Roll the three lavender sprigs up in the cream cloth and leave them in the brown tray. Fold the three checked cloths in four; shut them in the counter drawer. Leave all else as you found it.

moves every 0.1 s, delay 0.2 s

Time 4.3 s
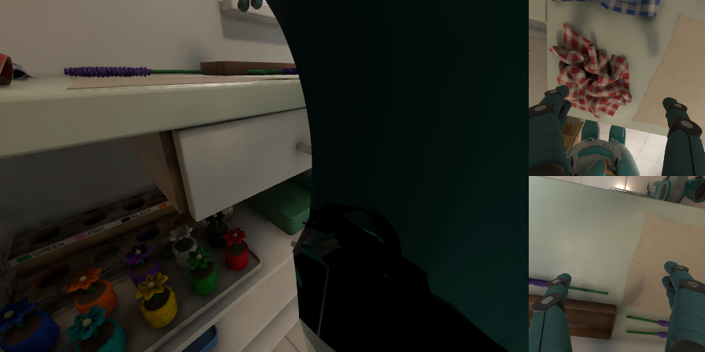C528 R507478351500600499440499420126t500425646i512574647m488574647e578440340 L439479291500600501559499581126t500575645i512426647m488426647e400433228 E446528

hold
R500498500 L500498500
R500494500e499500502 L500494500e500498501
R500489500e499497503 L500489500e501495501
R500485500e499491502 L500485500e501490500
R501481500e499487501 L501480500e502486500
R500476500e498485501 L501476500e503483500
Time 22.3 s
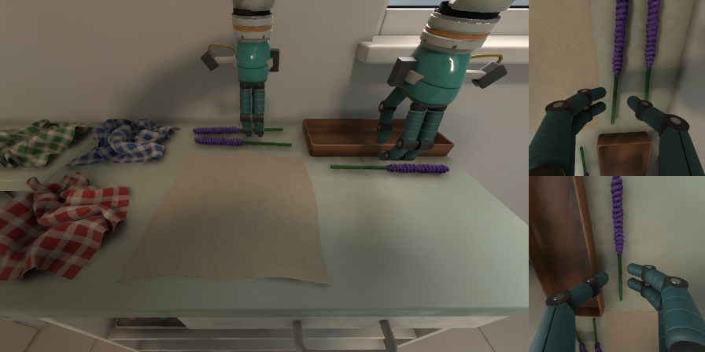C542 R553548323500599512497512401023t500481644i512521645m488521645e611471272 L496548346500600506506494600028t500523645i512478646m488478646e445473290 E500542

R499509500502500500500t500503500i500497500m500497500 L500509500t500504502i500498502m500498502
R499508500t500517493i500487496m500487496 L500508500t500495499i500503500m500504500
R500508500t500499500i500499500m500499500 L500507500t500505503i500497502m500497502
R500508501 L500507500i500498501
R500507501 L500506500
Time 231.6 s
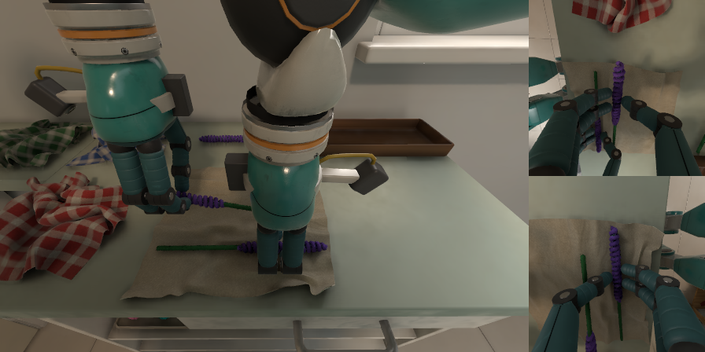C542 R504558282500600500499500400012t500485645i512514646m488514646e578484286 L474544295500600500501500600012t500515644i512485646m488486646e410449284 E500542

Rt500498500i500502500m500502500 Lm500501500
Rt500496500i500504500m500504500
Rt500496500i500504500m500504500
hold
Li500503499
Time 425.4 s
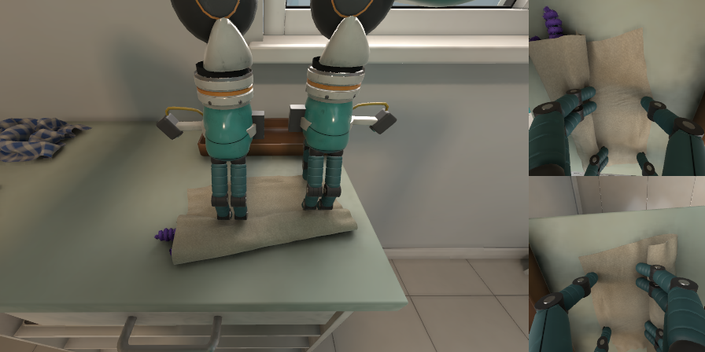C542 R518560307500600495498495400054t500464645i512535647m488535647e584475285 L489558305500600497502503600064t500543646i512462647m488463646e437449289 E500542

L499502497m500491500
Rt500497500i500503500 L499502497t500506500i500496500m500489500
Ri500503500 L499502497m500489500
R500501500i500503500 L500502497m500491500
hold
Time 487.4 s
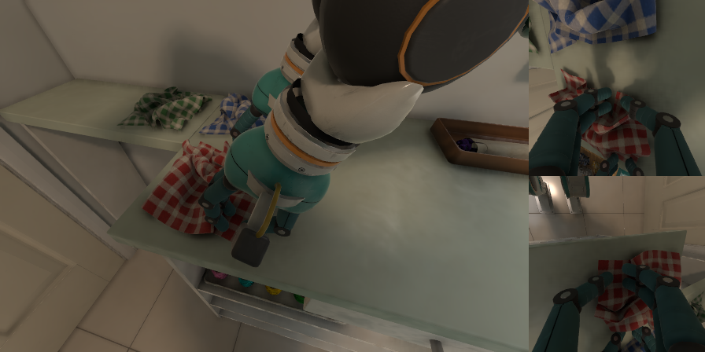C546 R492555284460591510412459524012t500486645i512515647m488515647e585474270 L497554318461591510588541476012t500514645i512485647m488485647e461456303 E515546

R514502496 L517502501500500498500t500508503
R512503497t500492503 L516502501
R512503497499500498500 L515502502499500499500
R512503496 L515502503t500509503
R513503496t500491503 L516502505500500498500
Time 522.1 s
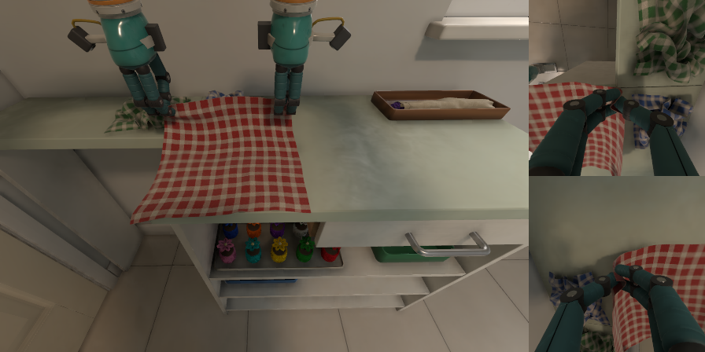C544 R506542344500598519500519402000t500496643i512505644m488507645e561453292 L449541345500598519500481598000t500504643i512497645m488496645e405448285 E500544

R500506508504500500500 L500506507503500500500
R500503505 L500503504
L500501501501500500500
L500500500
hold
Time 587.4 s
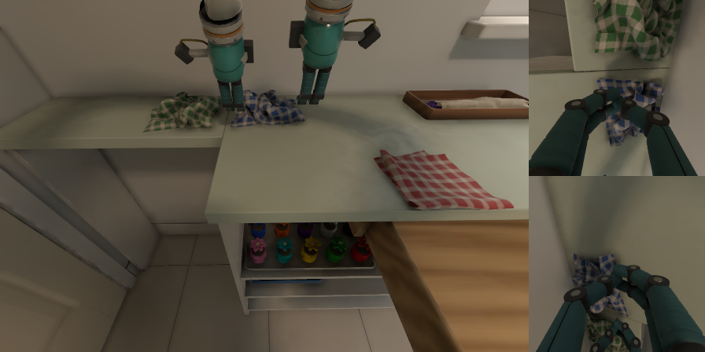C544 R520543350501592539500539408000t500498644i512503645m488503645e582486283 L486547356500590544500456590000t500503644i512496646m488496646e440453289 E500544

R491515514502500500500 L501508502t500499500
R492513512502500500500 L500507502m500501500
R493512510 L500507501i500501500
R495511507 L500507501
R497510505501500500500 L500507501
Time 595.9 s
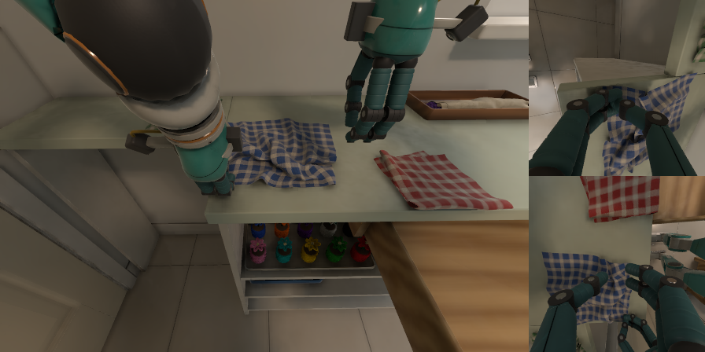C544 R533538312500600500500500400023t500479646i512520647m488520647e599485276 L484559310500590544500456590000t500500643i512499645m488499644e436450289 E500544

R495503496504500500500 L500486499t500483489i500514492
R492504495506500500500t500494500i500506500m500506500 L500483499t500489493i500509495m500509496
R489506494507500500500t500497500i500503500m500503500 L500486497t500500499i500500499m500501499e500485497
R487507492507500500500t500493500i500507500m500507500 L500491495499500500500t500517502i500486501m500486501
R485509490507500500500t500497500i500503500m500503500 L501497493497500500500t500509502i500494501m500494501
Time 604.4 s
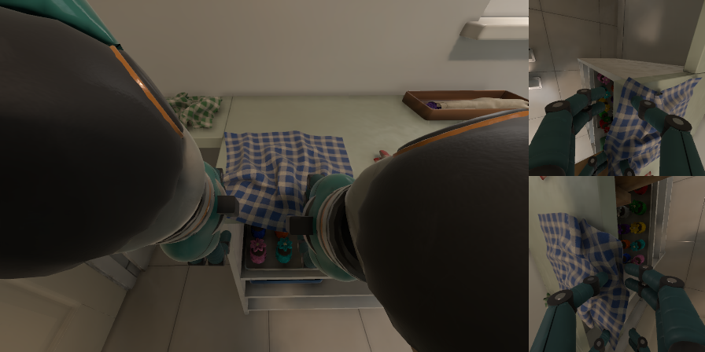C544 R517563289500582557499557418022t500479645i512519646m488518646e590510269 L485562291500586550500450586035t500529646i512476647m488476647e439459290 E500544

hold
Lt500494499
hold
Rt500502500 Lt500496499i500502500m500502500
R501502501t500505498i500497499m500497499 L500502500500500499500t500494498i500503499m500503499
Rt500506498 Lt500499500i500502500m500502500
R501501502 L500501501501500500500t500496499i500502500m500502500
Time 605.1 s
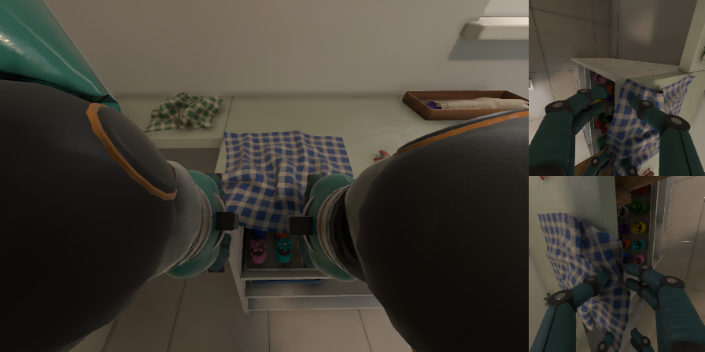C544 R517563289500582557499557418022t500479645i512519646m488518646e590510269 L485562290500584555500445584032t500526646i512477647m488477647e441462290 E500544

R501500502 L500500502t500490497i500506498m500506498
R500500502500500500500 L500500503501500500500t500495500i500504500m500504500
R500500502m500499500 L500499503501500500500t500498500i500501500m500501500
R500499502t500503500i500499500m500498500 L500499502t500494498i500504499m500504499
L500499502t500497501i500503501m500503501
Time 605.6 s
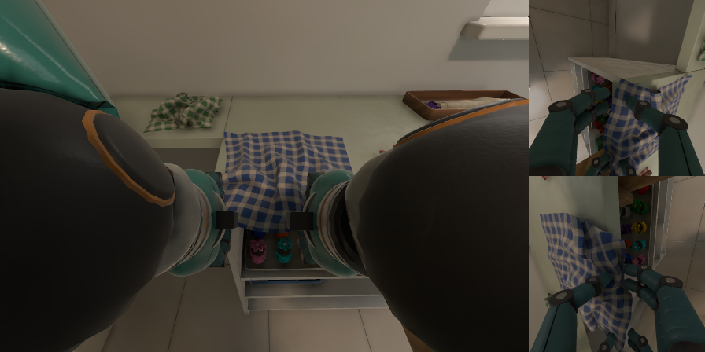C544 R517563290500582558500558418016t500483644i512516645m488516645e591509269 L485562291500582557500443582021t500521645i512482646m488482646e441462290 E500544

R500499502t500503500i500498500m500498500 L501498502501500500500t500497501
R500499501t500504499i500497500m500497500 L501498501t500498501i500502501m500502501
R500498501t500505498i500496499m500496499 L500499501i500501500m500501500
R500498501t500506498i500495499m500495499 L500499501t500491497i500507498m500507498
R500498501t500505499i500495499m500495499 L500498501t500484493i500513495m500513495
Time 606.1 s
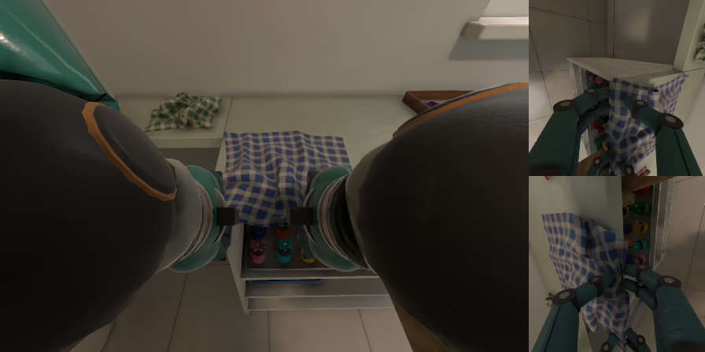C544 R517562290500582557500557418009t500487644i512514645m488513645e591509269 L485561292500582558500442582015t500517645i512485647m488485647e441462290 E500544

R500498501t500505499i500495499m500496499 L500498501t500480490i500516493m500516493
R500498501t500505499i500495499m500495499 L500498501t500485493i500513495m500513495
R500497501t500506498i500495499m500494499 L500497501
R500496502t500507497i500494498m500493498 L500496501
R500496502t500508497i500493498m500492497 L500496501t500493497i500507497m500507497
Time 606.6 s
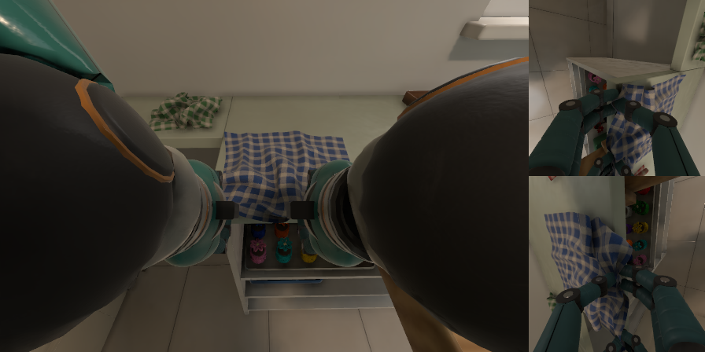C544 R517561291500582557500557418000t500492643i512509644m488510645e591508269 L485560292500582558500442582000t500505641i512494643m488494643e441461290 E500544

R500496502t500509496m500490496 L500497501t500494498i500506498m500506498e501494500
Rt500509496i500493497 L500498501m500507498
R500499500t500510496i500492497m500491497 Lt500492496i500507497m500508497
Rt500510495i500491496m500490496 Lt500491495i500509496m500509496
R500500500t500511495i500490496 Lt500489495i500510496m500510496
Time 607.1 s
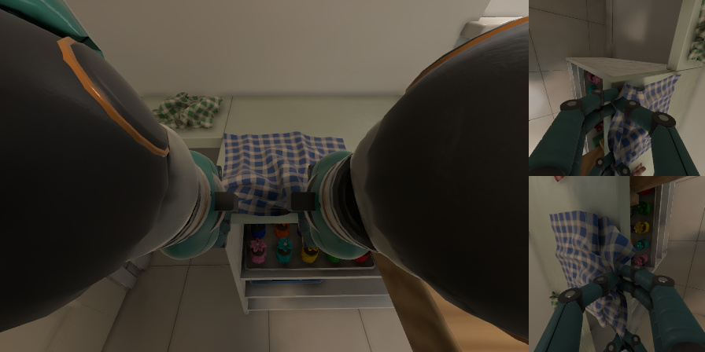C544 R517559291500582557500557418000t500495642i512507645m488508645e591507270 L485558293500582558500442582000t500505642i512494644m488494645e441458289 E500544

Rt500512494i500489496m500488495
Rt500513493i500489495 Lt500488494i500511495m500511495
Rt500514493i500488495m500487495 Lt500487494m500512495
Rm500487494 Lt500487493
Rt500515492 Li500512495
Ri500487494 Lt500487493m500513494
hold
L500499500
R500497501499500500500 L500496500499500500500t500486493i500512494
R500492501498500500500 L500493501498500500500
R501488501497500500500 L500489501497500500500
R501486501497500500500 L501485502496500500500m500513494
R501482502496500500500 L501482502495500500500e494477497
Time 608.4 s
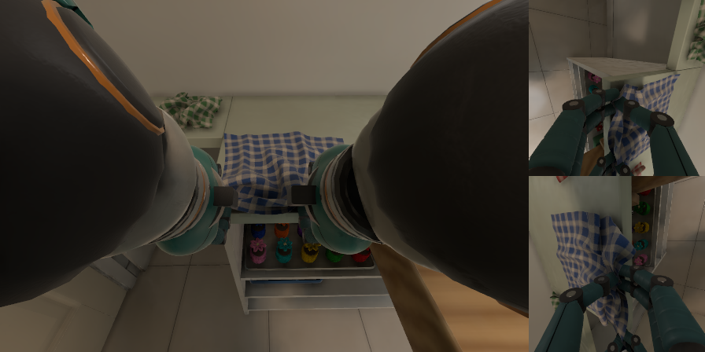C544 R517557292500583556499556417000t500495643i512507645m488507645e591506271 L485556293500583556500444583000t500504643i512496645m488494645e440457289 E500544

R501481501495500500500 L501481501495500500500t500486492e494475496
R501481501495500500500 L501481501495500500500e493477495
R501481501495500500500 L501481501495500500500e492478494
R501481500494500500500 L501481501495500500500e492478494
R501480500494500500500 L502480500494500500500e492478493
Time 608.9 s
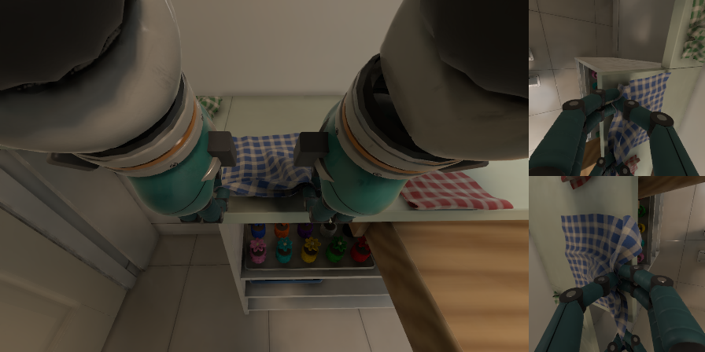C544 R517548292500587550500550413000t500495643i512507645m488507645e592500274 L486547293500587549501451587000t500504643i512496645m488494645e436445288 E500544

R502479500494500500500e501479509 L501479500494499500500e492478492
R502477499494500500500e501470511 L501478500493499500500e492477490
R501478499493500500500e501467510 L502479499493500500500
R501480499493500500500e502469508 L502480499494500500500
R501483499494500500500e501478505 L502483499495500500500
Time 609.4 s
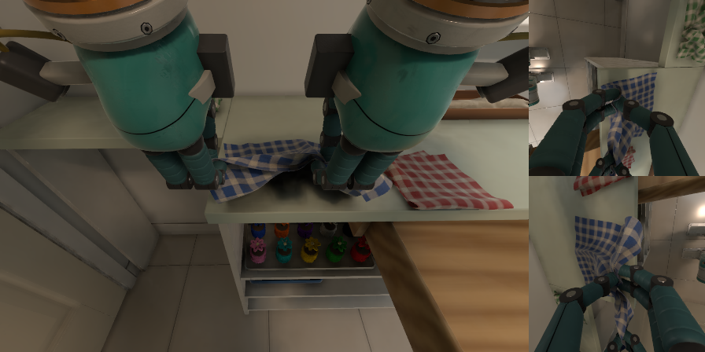C544 R518536292500592540500540408000t500495643i512507645m488507645e593490278 L486536293500592539500461592000t500504643i512496645m488495645e432432283 E500544

R501487499496500500500e501487503 L501487499495500500500
R500493499498500500500e500494501 L500493499
R500497500
R500499500
hold
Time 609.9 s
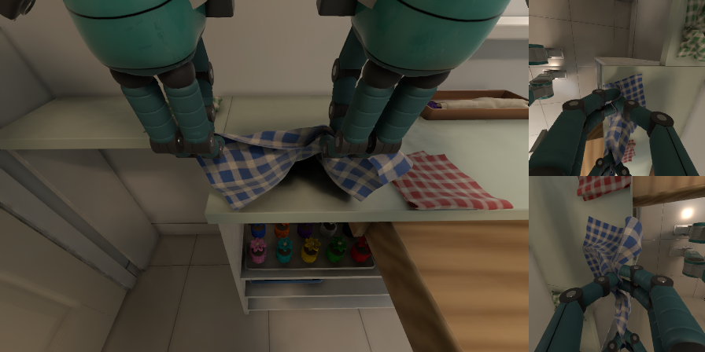C544 R519529291500595531500531405000t500495643i512507645m488507645e593480280 L487528292500595531500469595000t500504643i512496645m488495645e428426280 E500544

hold
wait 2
R501491500498500500500 L501491500498500500500
R501481500496500500500e502481503 L502481500496500500500
R501474500494500500500e502469503 L502473500494500500500
R502471499493500500500e502472502 L501471499493500500500
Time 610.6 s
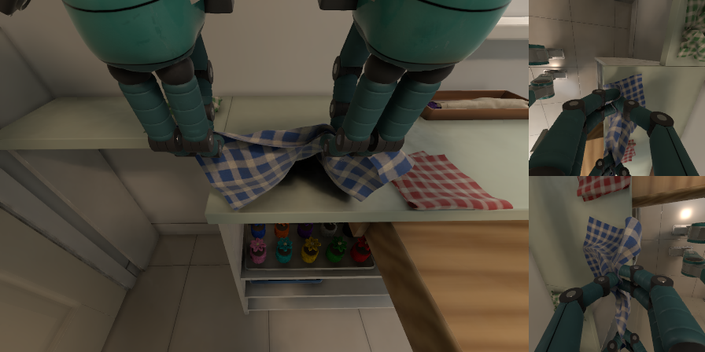C544 R519527291500595530500530405000t500495643i512507645m488507645e593479280 L487526292500596530500470596000t500504643i512496645m488495645e428425279 E500544

R502467499492500500500e502477501 L501468499492500500500m500513494
R502468498491500500500e501474500 L501468499492500500500
R502470498491500500500e502470499 L502470499492500500500
R502474498492500500500e501476499 L502474498492500500500
R501481497493500500500 L501482497492500501500
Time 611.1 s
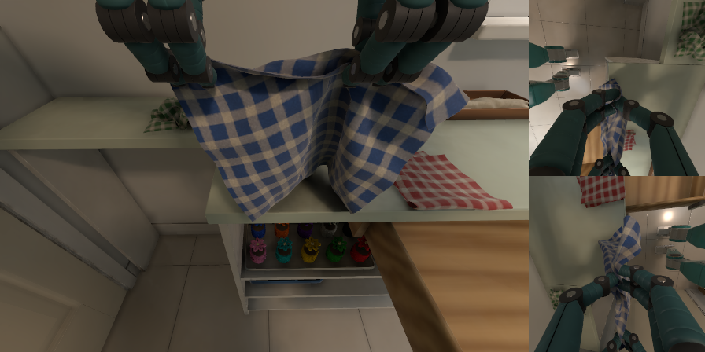C544 R520511290500599517500517401000t500495643i512507645m488507645e594464281 L488510292500599517500483599000t500504643i512496645m488495645e422418273 E500544

R501487496494500500500 L500488496494500501500
R500495494495500500500 L500495494495500500500i500512494
R500500492495500500500 L500500492495500500500
R500503491496500500500 L500503491496500500500
R500504491497500500500 L500504491497500500500
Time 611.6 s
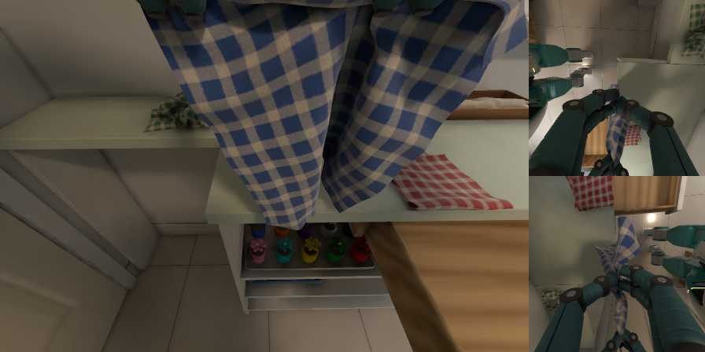C544 R521502287500600505500505400000t500495643i512507645m488507645e594457281 L488501289500600504500496600000t500505643i512496645m488495645e420416272 E500544

R500503494 L500503494
L500501498
hold
hold
hold
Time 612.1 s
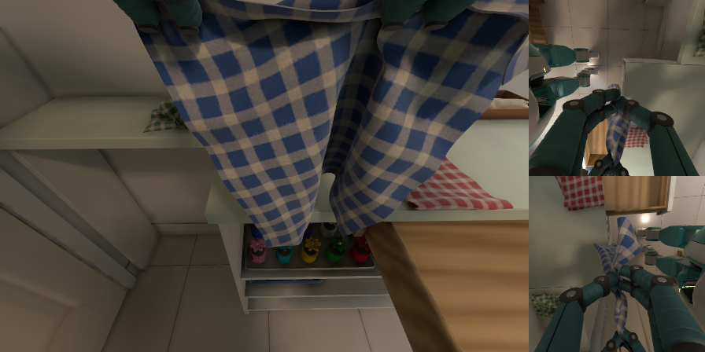C544 R521503284500600500500500400000t500495643i512507645m488507645e594458281 L488502285500600500500500600000t500505643i512496645m488495645e420417273 E500544

hold
hold
hold
hold
hold
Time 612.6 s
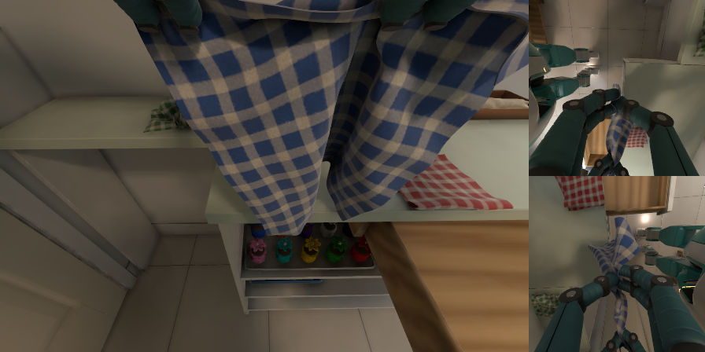C544 R521503284500600500500500400000t500495643i512507645m488507645e594458281 L488502285500600500500500600000t500505643i512496645m488495645e420417273 E500544

hold
hold
hold
hold
R500501495497500500500 L500501495497500500500
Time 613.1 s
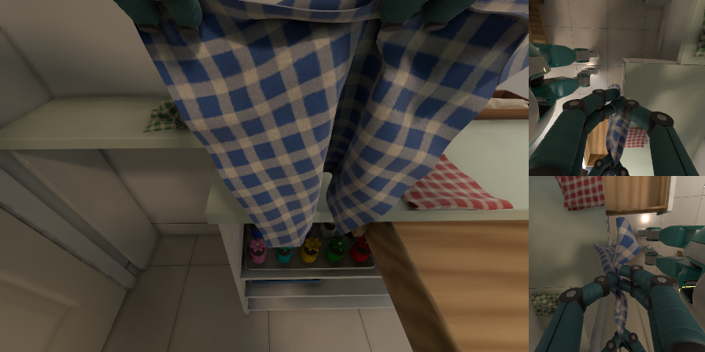C544 R521503284500600500500500400000t500495643i512507645m488507645e594458281 L488502285500600500500500600000t500505643i512496645m488495645e420417273 E500544

R500502490494500500500 L500502490494500500500
R500504489493500500500 L500503489493500500500
R500505491494500500500 L500505491494500500500
R500509495 L500509495
R500513499m500487494 L500512499
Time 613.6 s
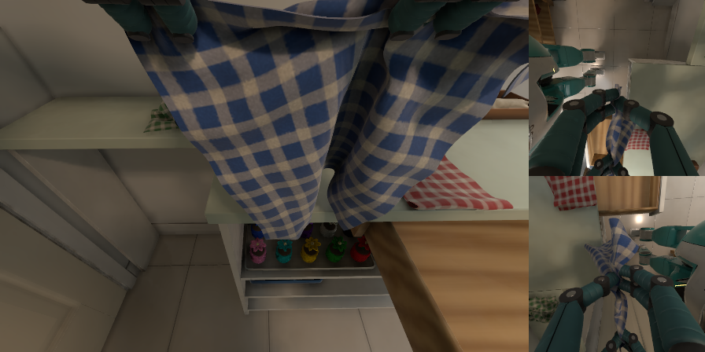C544 R521504280500600493500493400000t500495643i512506645m488507645e594460281 L488503282500600493500507600000t500505643i512496645m488495645e419419273 E500544

R500517501 L500517501
R500519502501500500500 L500520502501500500500
R500519503502500500500 L500519502502500500500
R500517504503500500500 L500516503503500500500
R500512507503500500500 L500512507
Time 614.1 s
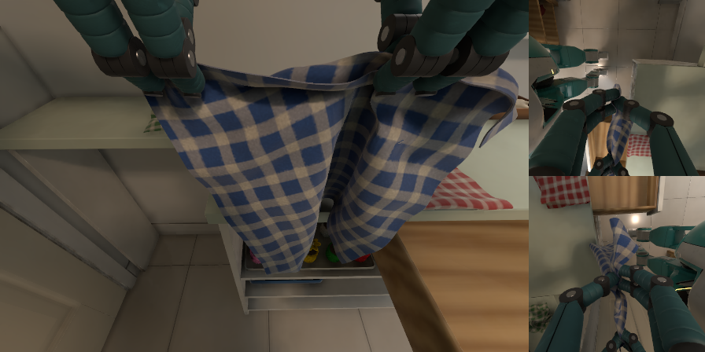C544 R521512280500600491500491400000t500495643i512506645m488507645e595464281 L488511281500600491500509600000t500505643i512496645m488495645e421423276 E500544

R500508511503500500500 L500509511503500500500
R500506517503500500500 L500506517504500499500
R501505521503500500500 L500505521504500500500e503502502
R501504525504501500500 L500505525503500500500e504503502
R500504526504500500500 L500505526504500500500
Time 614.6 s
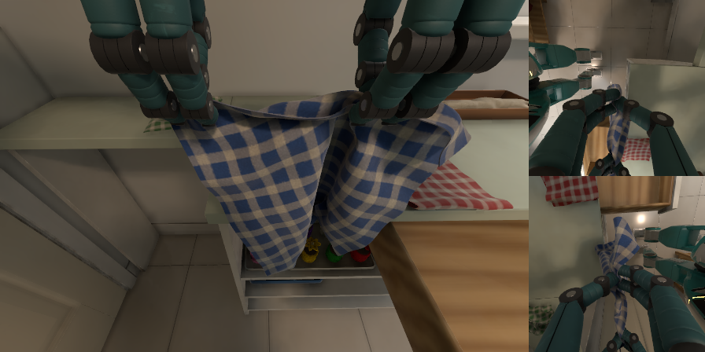C544 R521518285500600496500496400000t500495643i512506645m488507645e595468281 L488517286500600496501504600000t500505643i512496645m488495645e422425278 E500544

R500505526504500500500 L500505526504500500500
R500507524504500500500 L500507524504500500500
R500507523504500500500 L500507523504500500500
R500508521504500500500 L500508521504500500500
R500509520504500500500 L500510520504500500500
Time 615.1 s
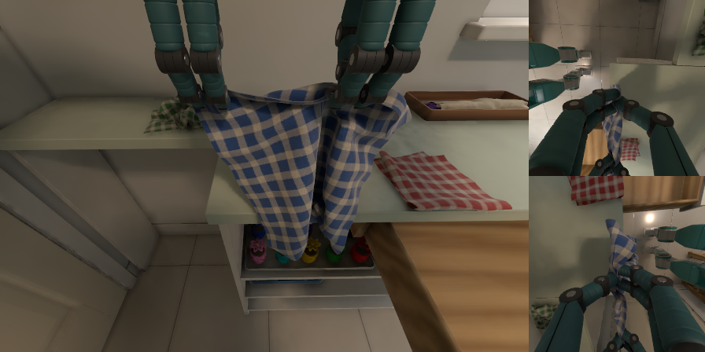C544 R521519300500600503500503400000t500495643i512506645m488507645e594466283 L489518301500600503500497600000t500505643i512496645m488495645e425426281 E500544

R500510520504500500500 L500510520504500500500
R500511520504500500500 L500511520504500500500
R500512520504500500500 L500512520504500500500
R500512520504500500500 L500512520504500500500
R501512520504500500500 L500512520504500500500
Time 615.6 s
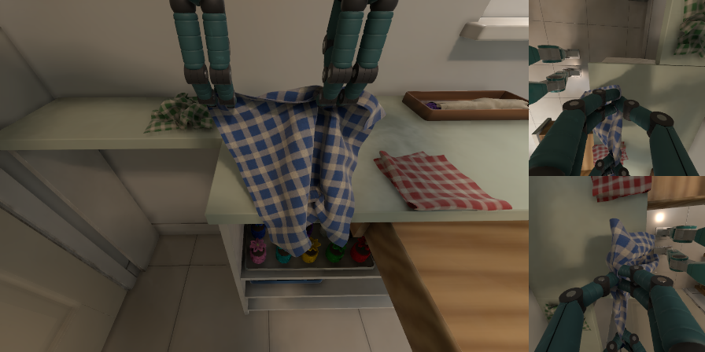C544 R521524312500600509500509400000t500495643i512506645m488507645e593468283 L489523313500600510500490600000t500505643i512496645m488495645e427430283 E500544

R501512519504500500500 L500513519504501500500
R500513519505500500500 L500513518504500500500
R500514519505500500500 L500513519504500499500
R500514518504500500500 L501514519505500499500e507508504
R500514518504500500500 L500515518505500500500
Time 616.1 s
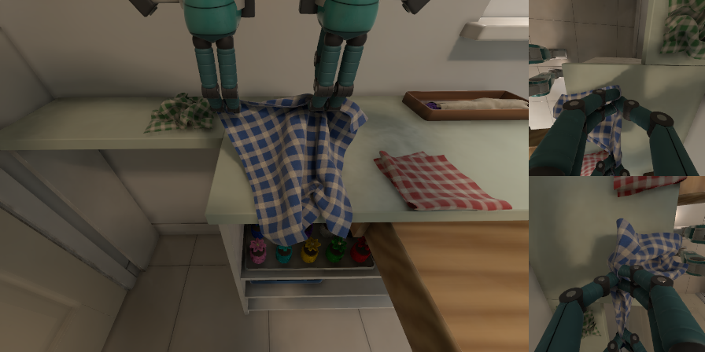C544 R521531323500599517500517401000t500495643i512507645m488507645e590472284 L488530324499599517500483599000t500504643i512496645m488495645e430436286 E500544

R500515518505500500500 L500514518505500500500
R500515518505500500500 L500515518504500500500
R500516518505500500500 L500516518505500500500
R500515517505500500500 L500516517505500500500
R500515517505500500500 L500515517505500500500
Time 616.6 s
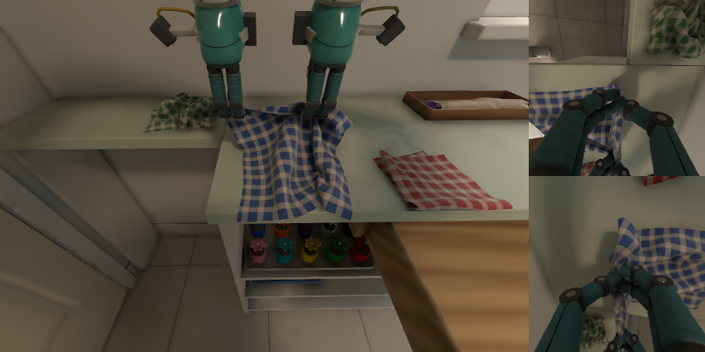C544 R521541331500597525500525403000t500495643i512507645m488507645e587478283 L488540333500597525500475597000t500504643i512496645m488495645e433445287 E500544

R501514517505500500500 L500515516505500500500
R501514516505500500500 L500514516505500500500
R500514516506500500500 L500514517506500500500
R500514517507500500500 L501514517507500500500
R500512515506500501500 L500512515506500500500
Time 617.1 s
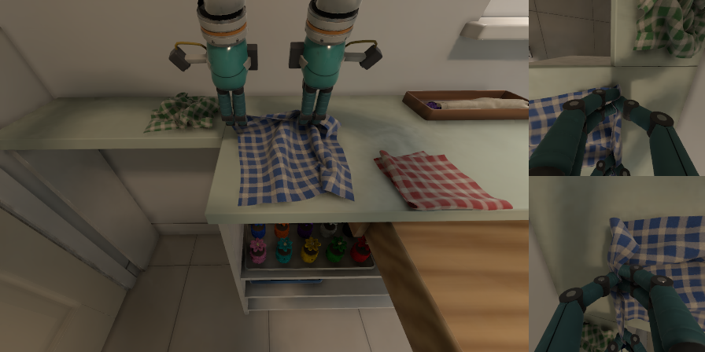C544 R521547342500594533500533406000t500495643i512507645m488507645e585480285 L488546344500594533500467594000t500504643i512496645m488495645e437449290 E500544

R500509512505500501500 L500509512505500500500
R500505507 L500505507
hold
L500500500
hold
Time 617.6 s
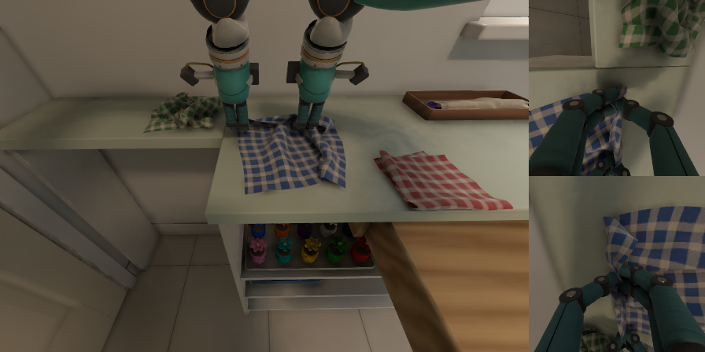C544 R521555348500591542499542409000t500495643i512507645m488507645e582487283 L488554350500591542500458591000t500504643i512496645m488495645e440457289 E500544

hold
R500499501t500510495i500492496m500491496 L500499501t500491496i500508497m500509496
R500498503t500499500i500501500m500500499 L500498502t500501500i500498500m500499499
R500497504t500491502i500507501m500507501 L500498503t500509503i500492502m500493501
R500497504t500490503i500507502 L500497504t500510503i500491502m500493501
R500497505t500487503i500510502m500510502 L500497504t500513502i500489501m500489501
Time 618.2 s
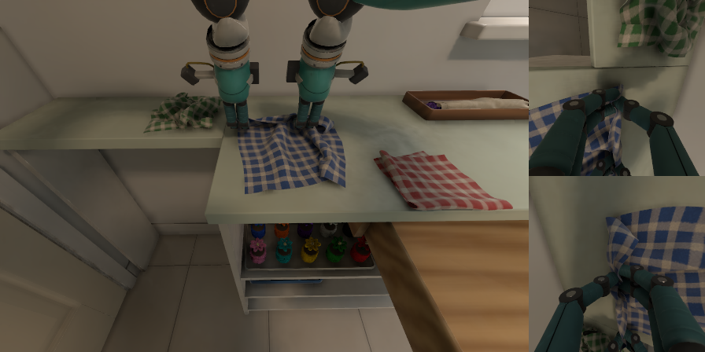C544 R521552350500591542500542409000t500494643i512508645m488507645e582484284 L489551351500591542499458591000t500505643i512494645m488494645e440455290 E500544

R500496505t500493501i500506501m500506501 L500497505t500506501i500494501m500495501
R500496505t500495500i500505500m500506500 L500497505t500506500i500494500m500494500
R500495505499500500500i500503500 L501496504499501500500m500496500
R500495505498500500500t500497500i500504500m500504500 L500496505498501500500t500504500i500496500m500495500
R500495505497500500500t500496500i500504500m500504500 L499496505497500500500t500503500i500496500
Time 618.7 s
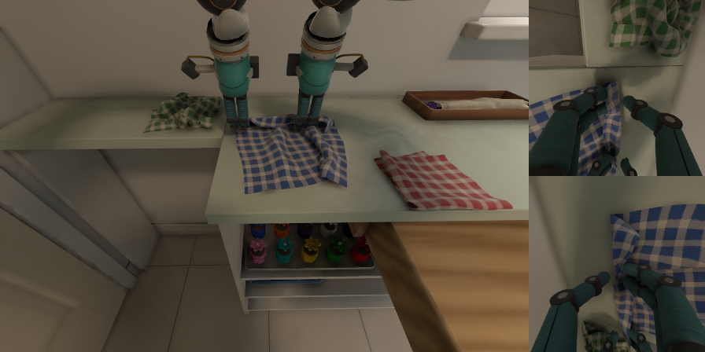C544 R521550353500591542500542409019t500481645i512517647m488517647e581483285 L489549354500591542500458591017t500518646i512484647m488484646e440455290 E500544

R500496505497500500500 L500496504497500500500t500504500i500496500m500496500
R500496504498500500500i500502500 L501496504498500500500
R500498502
hold
hold
